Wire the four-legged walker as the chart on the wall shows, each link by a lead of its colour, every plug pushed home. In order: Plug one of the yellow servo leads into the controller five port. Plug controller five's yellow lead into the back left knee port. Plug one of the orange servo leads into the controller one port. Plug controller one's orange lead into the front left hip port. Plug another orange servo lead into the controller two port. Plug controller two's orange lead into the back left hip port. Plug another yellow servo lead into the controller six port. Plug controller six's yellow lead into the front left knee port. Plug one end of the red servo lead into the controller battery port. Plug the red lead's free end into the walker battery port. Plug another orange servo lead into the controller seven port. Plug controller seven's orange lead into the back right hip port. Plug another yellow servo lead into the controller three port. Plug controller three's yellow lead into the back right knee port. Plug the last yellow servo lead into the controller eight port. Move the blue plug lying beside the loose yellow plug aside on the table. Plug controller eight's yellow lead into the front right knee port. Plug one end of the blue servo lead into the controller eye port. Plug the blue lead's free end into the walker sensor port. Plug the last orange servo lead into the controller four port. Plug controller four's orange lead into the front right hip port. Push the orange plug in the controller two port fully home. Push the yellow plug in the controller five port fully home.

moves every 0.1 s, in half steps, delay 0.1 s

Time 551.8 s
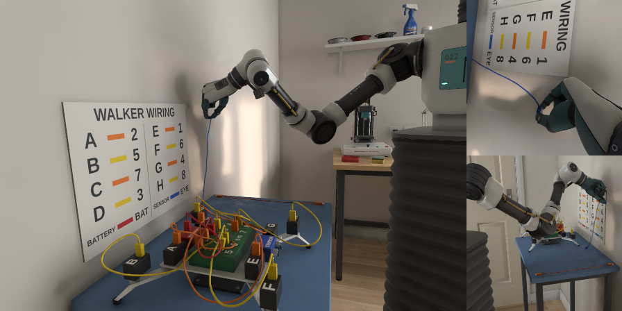C510 R480507484471570566409500460001t515535624i516558626m506545564r490543557l478541552e572520486

E557500
hold
hold
hold
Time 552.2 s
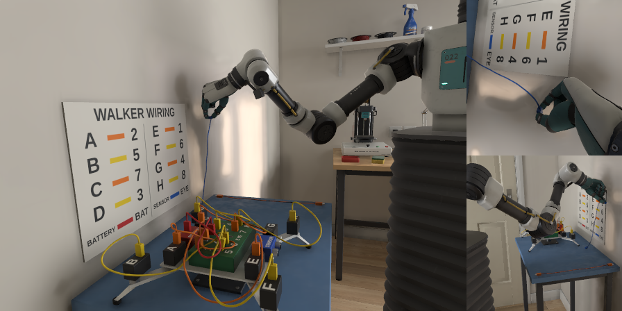C510 R480507484471570566409500460001t515535624i516558626m506545564r490543557l478541552e572520486

hold
hold
hold
R507466497
R509436496
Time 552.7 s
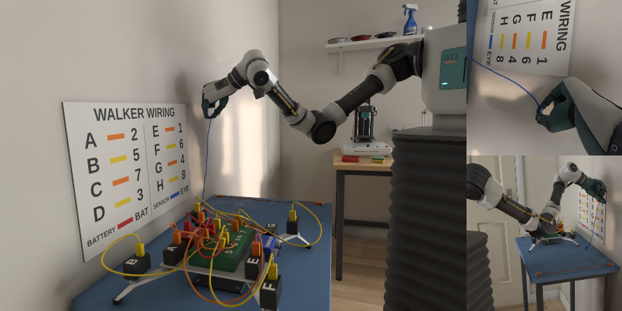C510 R480507484471570566409501460001t515535624i516558626m506545564r490543557l478541552e572520486

R512416495500500502500t500511497
R514426493t500510497
R518464494
R520498494
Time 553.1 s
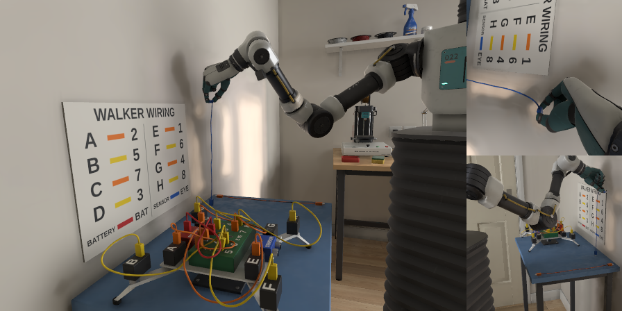C510 R482492483471570566409500460001t514535624i516559626m506545564r490543557l478541552e568514482

R518478494
R518436492
R524436487t502510497
R532470479
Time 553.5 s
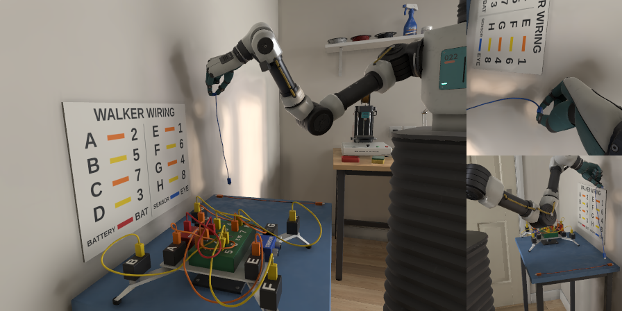C510 R485486482471570566409500460001t514535624i516559626m506545564r490543557l478541552e567512479

R538492476
R545496476
R550498473
R555496468
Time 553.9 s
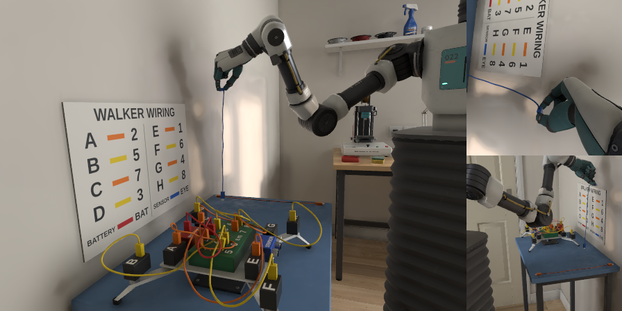C510 R492485477471569566409500459001t515535624i516559626m506545564r490543557l478541552e568512474

R560496463
R563498461
R563506461
R558516464t502511497i502490497r500500499l501500499
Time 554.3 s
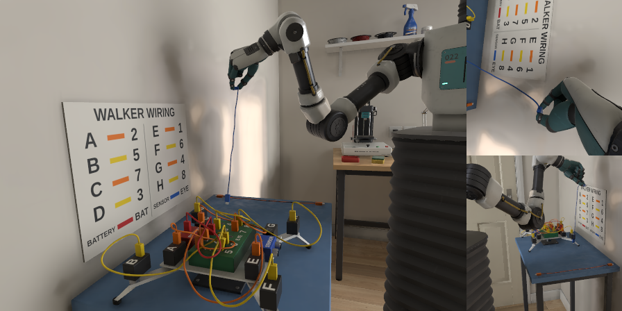C510 R505485469471569566409500459001t515535624i516559626m506545564r490543557l478541552e574517463

R552530469t502510497
R548542472i501491497
R541548475
R534544479l500500501
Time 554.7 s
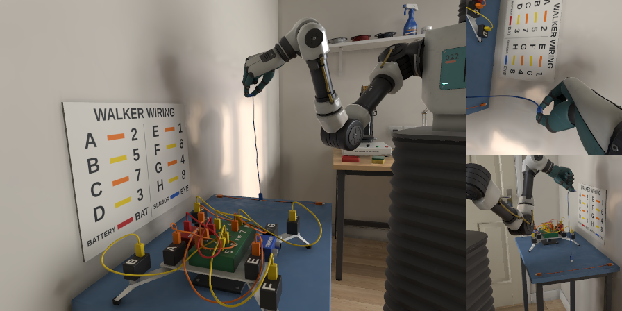C510 R514492464471569566409500459001t515535624i516559626m506545564r490543557l479541551e581523458

R526536486r500500501
R517524490
R498514481
R481506469
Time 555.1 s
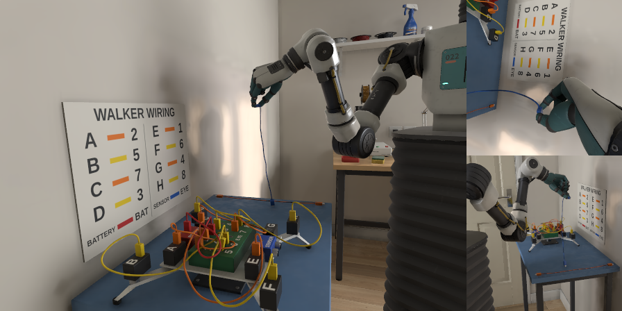C510 R518499461471569566409500460001t515535624i516559626m506545564r490543557l478541552e589529456

R463504454
R457508447
R457514447
R460516452t502511497i502490497
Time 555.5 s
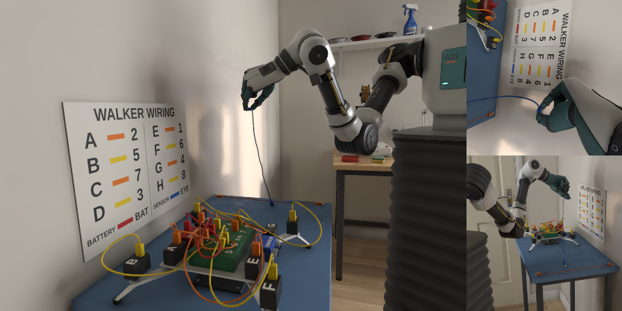C510 R510502452471570566408500460001t515535624i516559626m506545564r490543558l478541552e589527451

R475510467t502513496i502488496r499500499l500500499
R493502486t502514496i502487496m500500499
Rt502512496i502488496
Rt501509497i501491497
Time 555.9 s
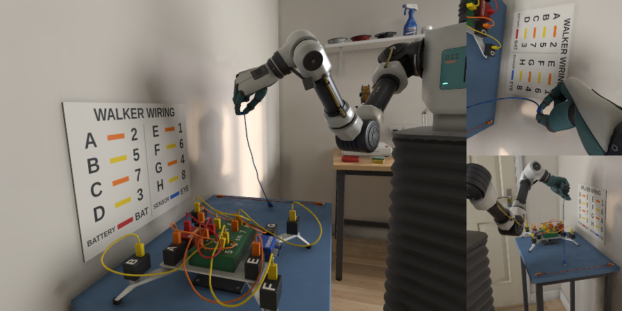C510 R505504446471569566408500460001t515536624i516559626m506545563r489543557l478541551e589525448

hold
Rm500500501
Rl501500501
R504496501
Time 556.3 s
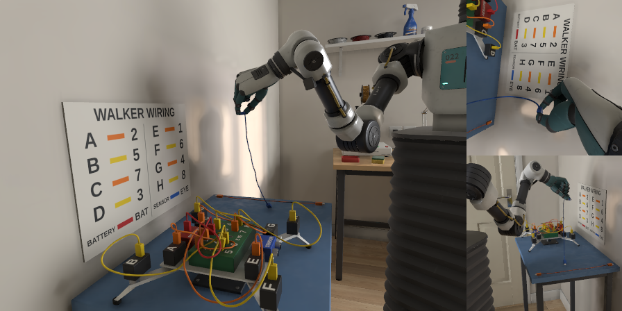C510 R505504446471570566409500460001t515535624i516559626m506545564r489543557l478541551e589525448

hold
hold
hold
hold
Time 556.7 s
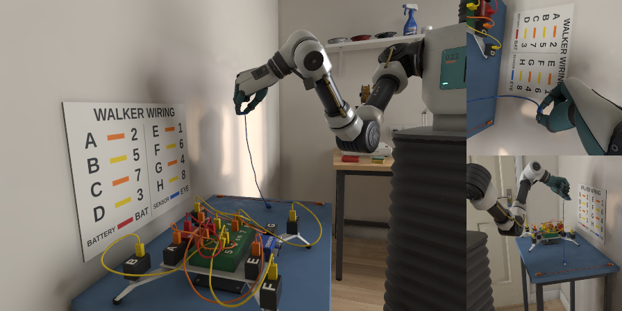C510 R506504446471570566409500460001t515535624i516559626m506545564r489543557l478541552e589525448

hold
hold
hold
hold
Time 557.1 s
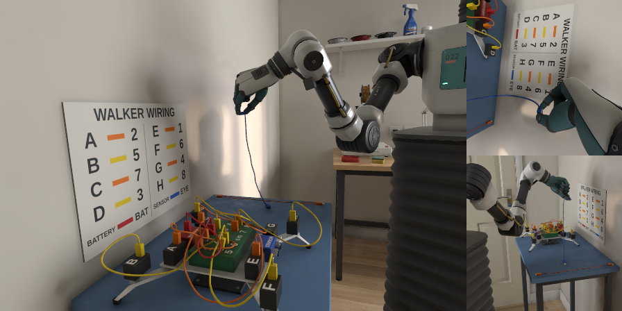C510 R505504446471570566409500460001t515535624i516559626m506545564r489543557l478541552e589525448

hold
hold
hold
hold
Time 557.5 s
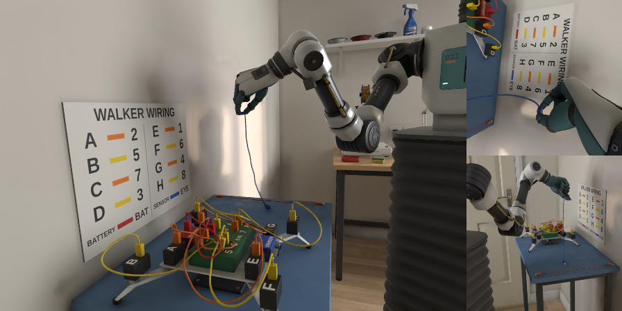C510 R505504446471570566409500460001t515535624i516559626m506545564r489543557l478541552e589525448

hold
hold
R501498488
R496502472498502501500
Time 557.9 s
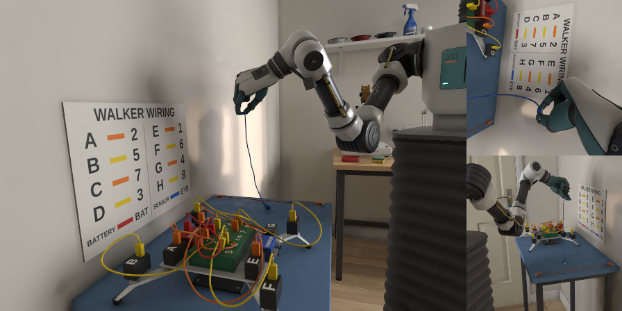C510 R505504446471570566409500460001t515535624i516559626m506545564r489543557l478541552e589525448

R492514449487506501500
R491526432478512499500
R489532423470516497500
R489528425466518498500t502510497
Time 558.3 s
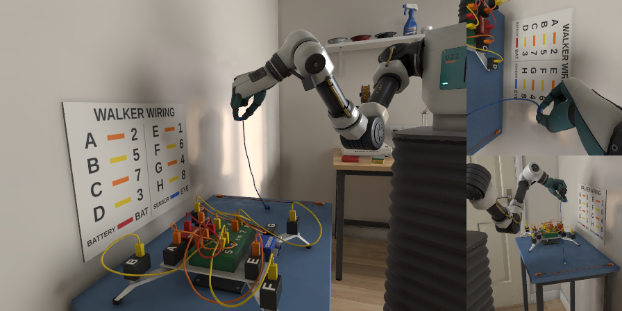C510 R503509433476578558406496467001t515535624i516559626m506545564r489543557l478541552e590521442

R487524431466518498500t503512497i502489497
R488518436466516496500t503514496i502488496m500500499l500500499
R488516438466516496500t502515495i502486495r500500499
R488514438464516498500t502516494i502484494
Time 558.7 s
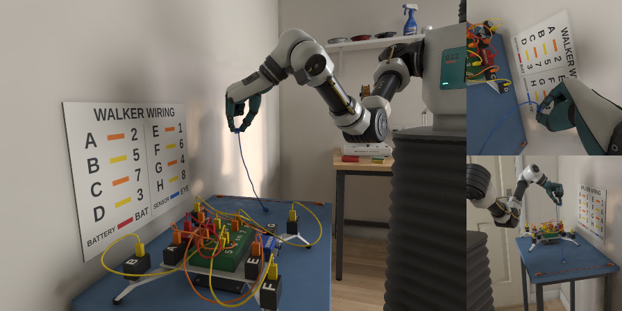C510 R501514421484589543403493478001t515536625i516559626m506545563r489543557l478541551e589517439

R488512440463516500500t502518494i503483494
R489510442463516500500
R491512444465516500500t502517494
R491512444465516500500t502512496i502487496l500501500
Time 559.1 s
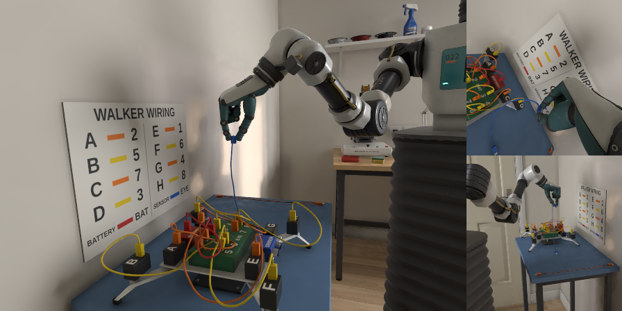C510 R498518406489598518401490494000t515536625i516559626m507545563r490543556l478541551e587511435

R491512444465516502500t502508497i501491497
R492514445464516504500l501500500
R492518445464516504500m500500501r500500501l501499501
R494522445466516506500i501492498
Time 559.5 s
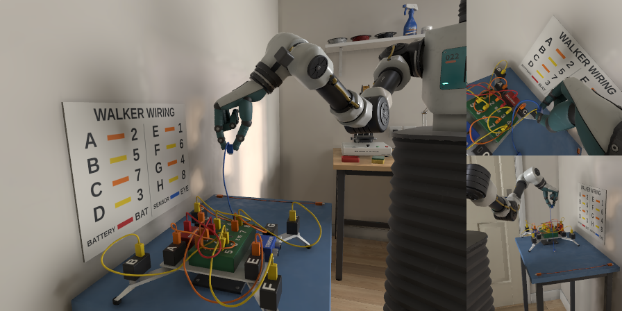C510 R495522394488599495401489508001t516535624i516559626m507545563r490543556l478541551e587510434

R496526448466516506500
R498532448466518506500
R497542450466518506500
R501550453468518507500
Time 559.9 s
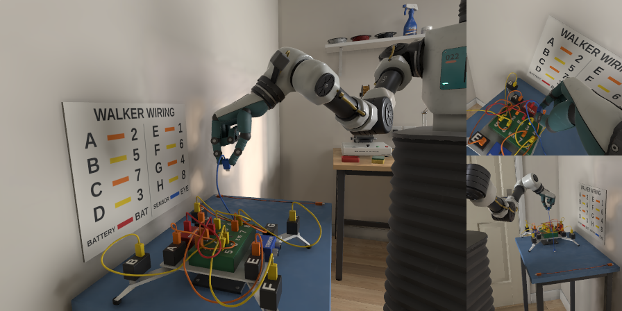C510 R494528384483596476403489521001t516536624i515559626m507545564r490543557l478541552e589511433

R505562462468518507500t501510498i502490497
R507570469466518506500t500509498
R510576484470516505500
R510572494474514504500i501491497
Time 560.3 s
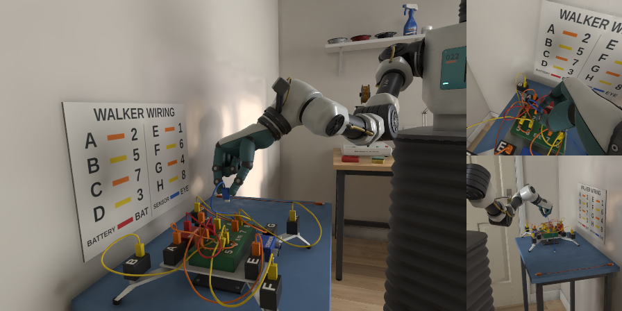C510 R494541376476587458407491535001t515536625i516559626m507545564r490543557l478541552e593515433

R508554502485508503500
R505532503t502509497
R503510503
R504502501500500500500
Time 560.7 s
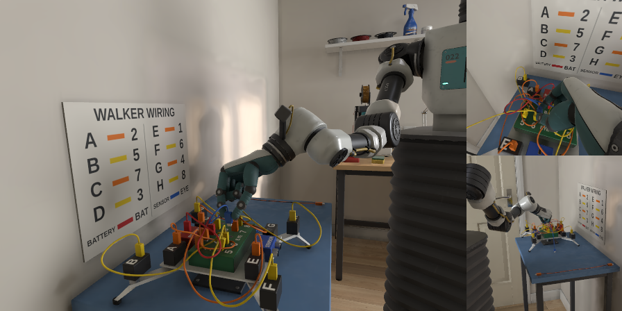C510 R495551376472583451409493541001t515536625i516559626m507545564r490543557l478541552e596521436

hold
hold
R502498500
R501508506501498504500
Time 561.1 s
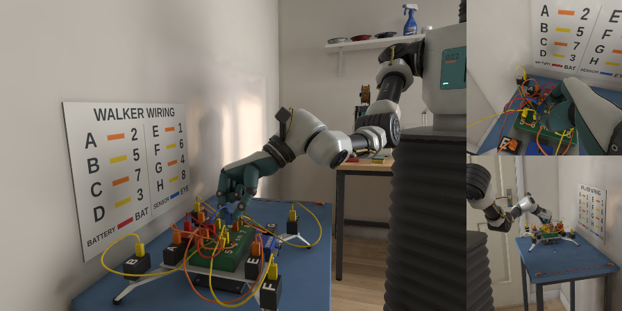C510 R495552376472583451409494541001t515536625i516559626m507545564r490543557l478541552e596521436

R499518514503498507500
R502520517503498507500
R503512513t500508498i501490497
R506506510
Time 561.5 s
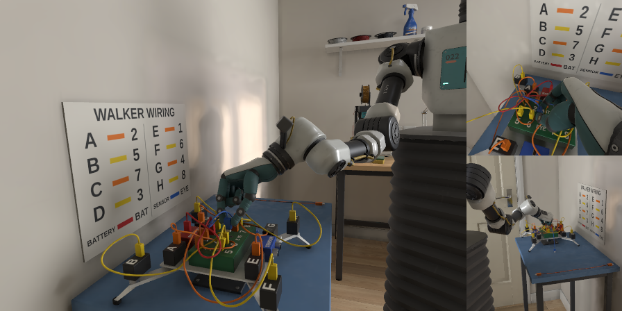C510 R494556378470582452409490539001t515535625i516559626m507545564r490543557l478541552e597524438

hold
hold
R502496499
hold
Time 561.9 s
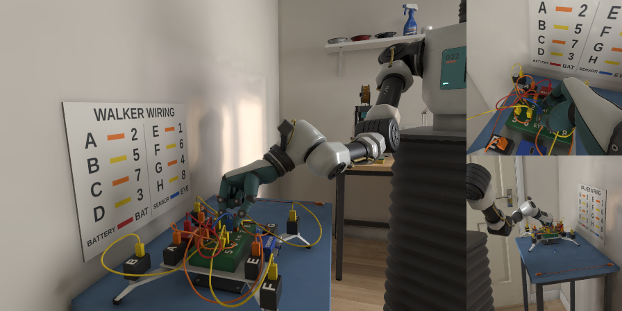C510 R494556379470582452409490539002t514534625i516558626m507545564r490543557l478541552e598525439

hold
hold
hold
R502500500499502496500
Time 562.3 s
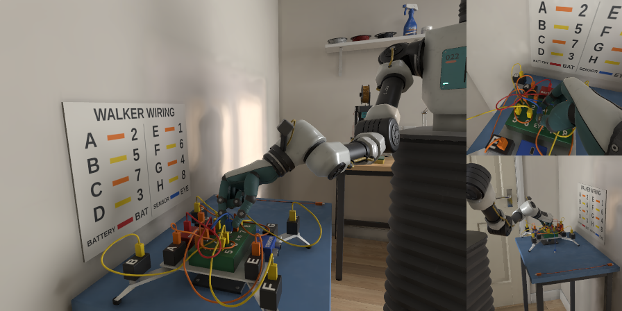C510 R494556379470582452409490539002t514534625i516558626m507545564r490543557l478541552e597524438

R501504502498504491500
R501508504
R503508503
R505506503
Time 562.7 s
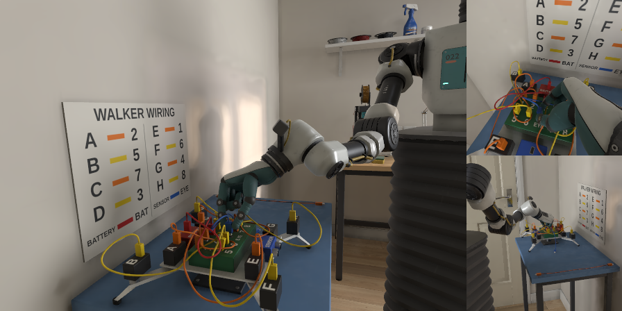C510 R494558379472583451409494541002t514535625i516558626m507545564r490543557l478541552e597524438

R505502505
hold
Rt502511497i502489497
Rt501513496i502488496m500500499r500500499
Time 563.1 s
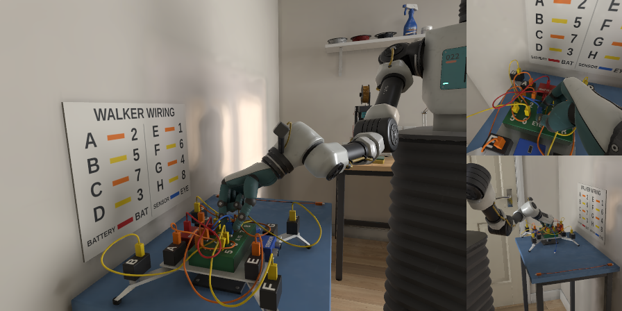C510 R494558380472583451409493541002t515535625i516558626m507545564r490543557l478541552e597524439

Rt501515495i502486495l500501499
Rt501516494i502484494
Rt502518494i503483494
Ri503482493
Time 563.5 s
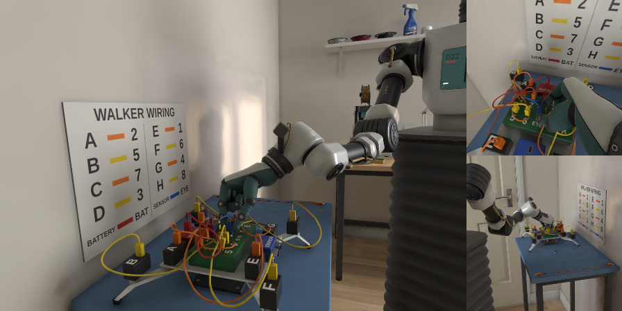C510 R494558380472583451409493541001t515535625i516557626m507545563r490543556l478542551e597524439

Rt503525490i505476489
Rt504535483i507466481
R504500501t505536482i507466481
R504500501500498500500
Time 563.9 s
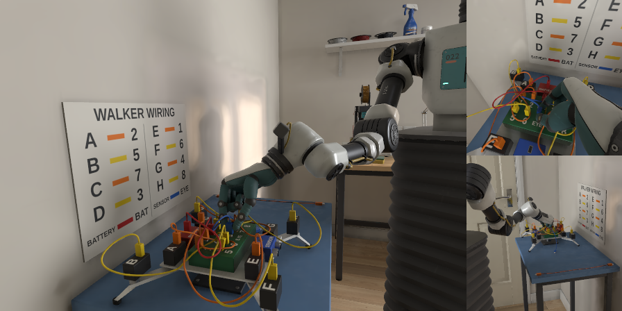C510 R494558380472583451409493541000t515535625i516557626m507545563r490543556l478542551e597524439

R504502501500496500500i507466481
R504504501500496498500
R504504501500496498500
R504504501
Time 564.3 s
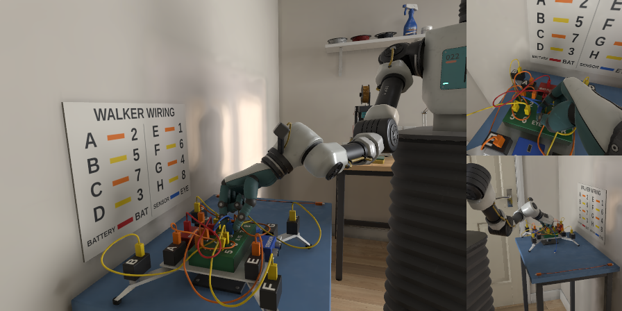C510 R495559380474583451408494539000t515536624i516557626m507545563r490543556l478542551e597525439

R504506501500498500500
R504508501
hold
hold
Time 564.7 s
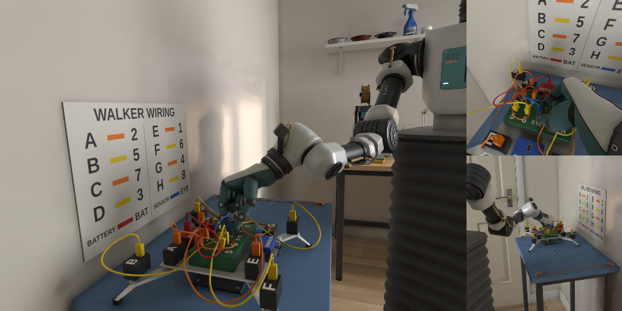C510 R495559380474583450408494538000t515536624i516557626m507545563r490543556l478542551e597525440

R504510501
R504512501
R504514501
R506516499500502498500
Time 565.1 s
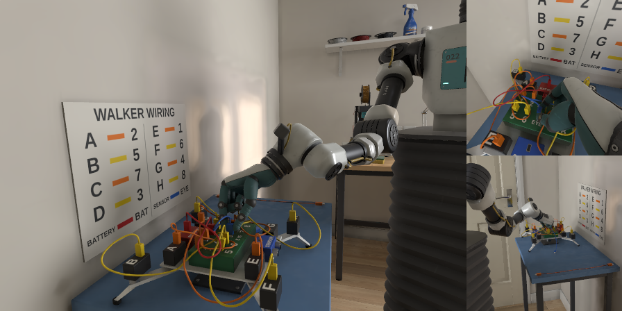C510 R495559380474583450408493538000t515536624i516557626m507545563r490543556l478542551e597525440

hold
hold
R504514501
hold
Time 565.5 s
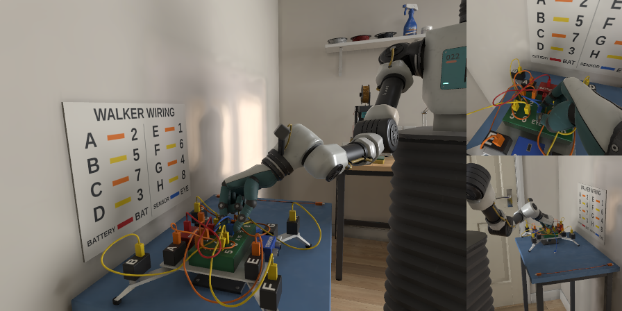C510 R495559380473582450408493539000t515536624i516557626m507545563r490543556l478542551e597525439

hold
R504516499
R504518501
R506522501
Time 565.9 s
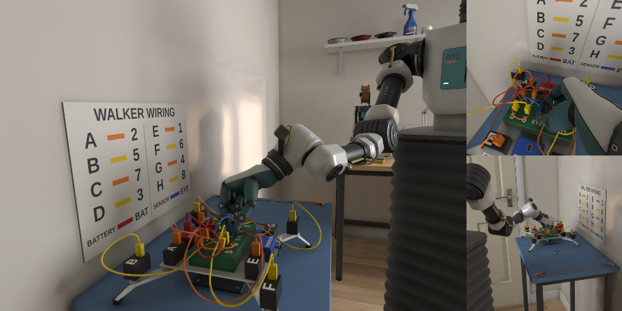C510 R495559380473582450408493539000t515536624i516557626m507545563r490543556l478542551e597525439

R506524501
hold
hold
R506524499
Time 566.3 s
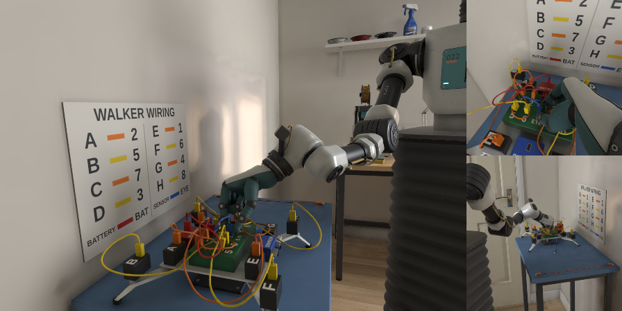C510 R495560380473582450408493539000t515536624i516557626m507545563r490543556l478542551e597525440

hold
R506526499
hold
hold
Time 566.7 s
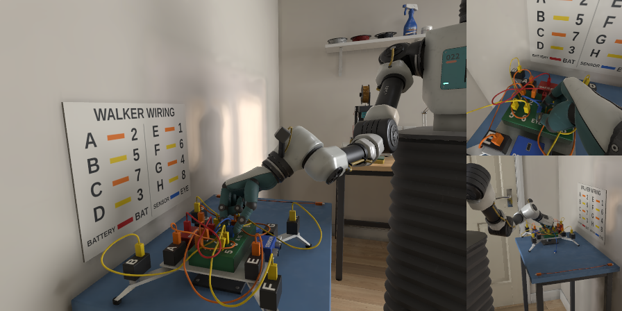C510 R495560380473582450408493539000t516536624i516557626m507545563r490543556l478542551e597525440

hold
R504510501t503532485i506468483l500500501
R504502501t501519493i503481492m500499504r500500503l501498502
R504502501t500503499i500497498m500499509r500498509l501499505
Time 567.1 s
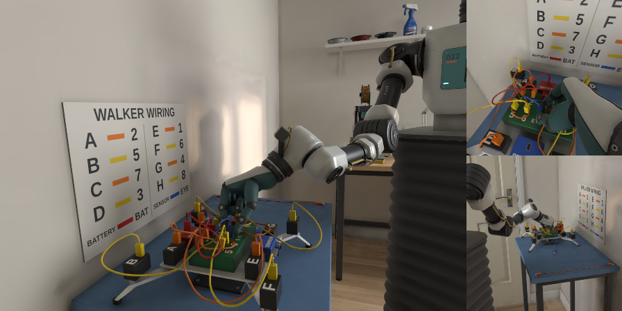C510 R495560380474583451408494539000t515536624i516557626m507544564r490542556l478541552e597525440

R504500501t500497500i500503500m500500507l501498505
R504494501m500500503r500499505
R503486503t500498500i500502500m499500503r500500504l500500502
R505468505r500500504l500500502
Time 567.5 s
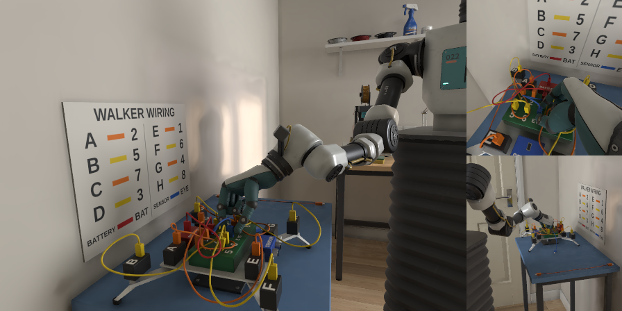C510 R495560380474583451408494539004t515533624i516561626m507544571r490540564l478539557e597525439

R506454510r500500505
R506462508t500501500i499500500m500500502r500500502
R506482501i500499500r500500499l501500501
hold
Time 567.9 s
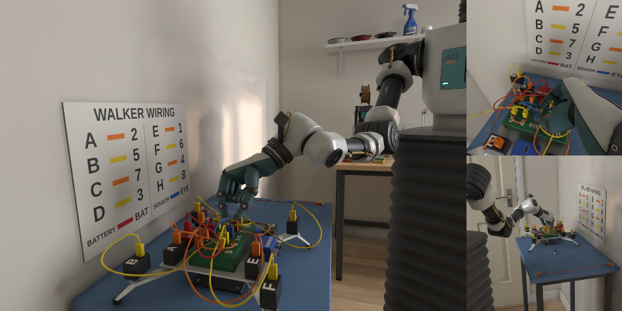C510 R495554382474583451408494539004t515533624i515561626m506543574r490540568l478539558e598526440

Rr500500498
hold
R505484505500502500500t500495500i499504500
R511464515
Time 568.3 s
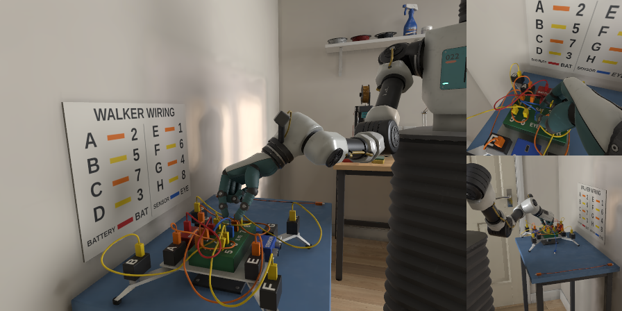C510 R496553381474583451408494539003t515533624i516560626m506544575r490540566l479540559e598526440

R519448533503510497500
R527444560504520493500
R529454579505528489500
R525472586505532487500i500501500
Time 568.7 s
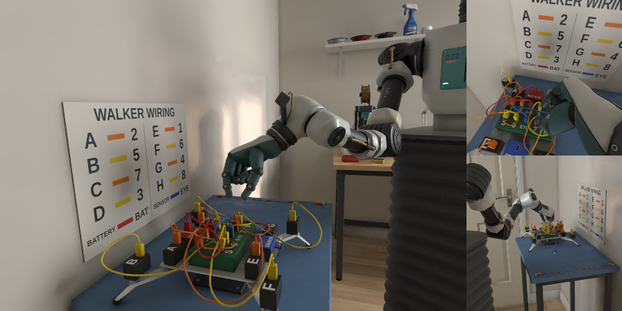C510 R499544390472584454412497547010t515529624i515564626m506544575r490540566l479540559e600528440

R518488589506534485500
R514502588506536485500
R511510591508536485500
R511518595510534486500
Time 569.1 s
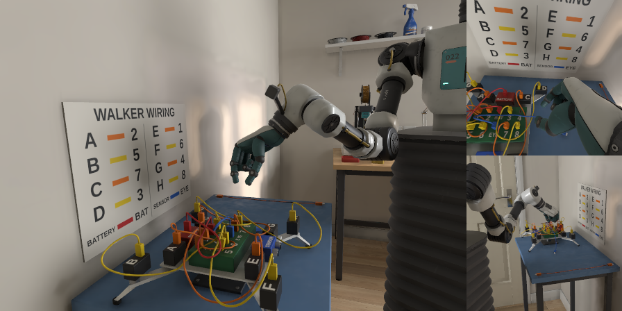C510 R502543408471588463425503566010t515529624i515564626m506544575r490540566l479540559e600531444

R509524601511530488500
R509528603511526488500
R509532603513520489500
R507532600512514491500
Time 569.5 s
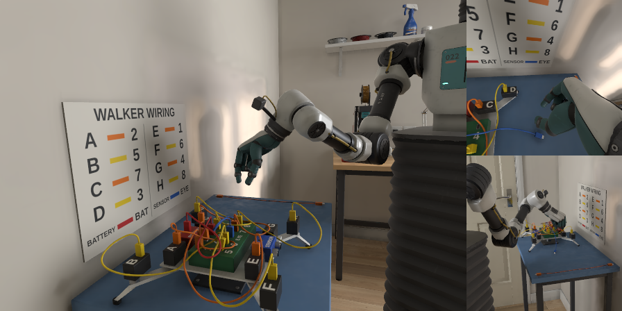C510 R504550431473593477441503581010t515529624i515564626m506544575r490540566l479540559e598536455

R507536600512512491500
R507536600512510493500
R507538600510508494500
R507540600505506495500
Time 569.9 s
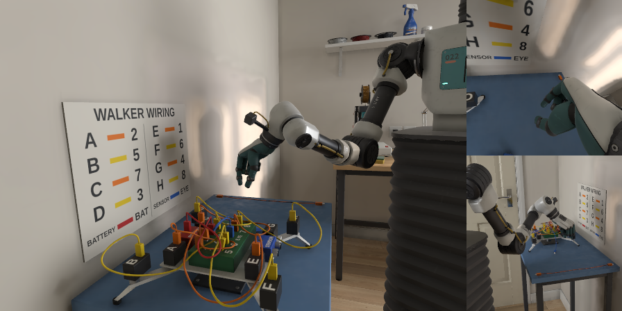C510 R505558452477596485447500585010t515529624i515564626m506544575r490540566l479540559e598540470

R506534590503506497500
R506524571
R504512544
R504504519
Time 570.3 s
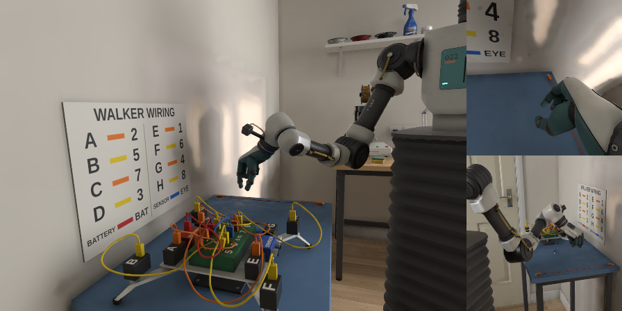C510 R506564466478597487449500586010t515529624i515564626m506544575r490540566l479540559e598542482

hold
hold
hold
B501502505
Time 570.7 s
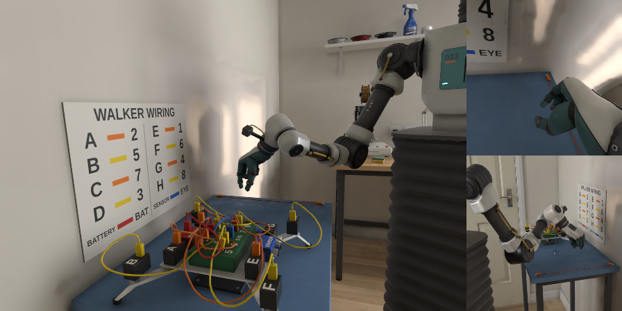C510 R506564467478597487449500586010t515529624i515564626m506544575r490540566l479540559e599543485

B502508519
B503516537
B505523551
B505525556
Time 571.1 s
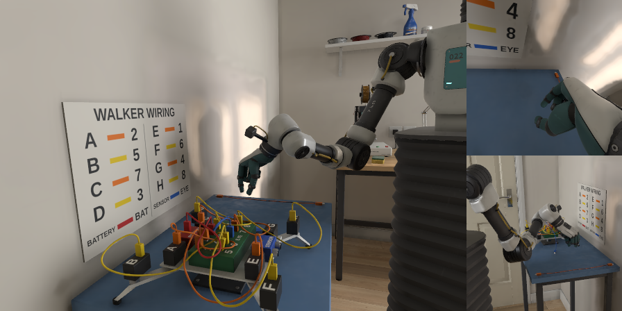C510 R507564448479597485442500581010t515529624i515564626m506544575r490540566l479540559e599543473

B505522550
B503514533
hold
hold
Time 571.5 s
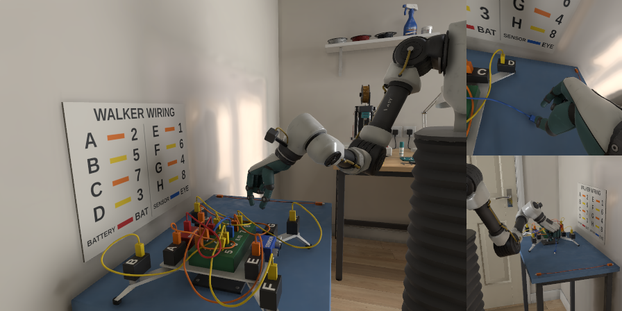C510 R512564424481597484434500575010t515529624i515564626m506544575r490540566l479540559e600543460

hold
hold
hold
hold
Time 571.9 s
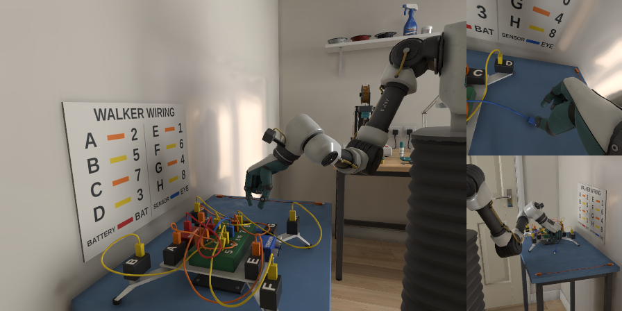C510 R511564426481597483434500575010t515529624i515564626m506544575r490540566l479540559e599543460

hold
hold
hold
hold
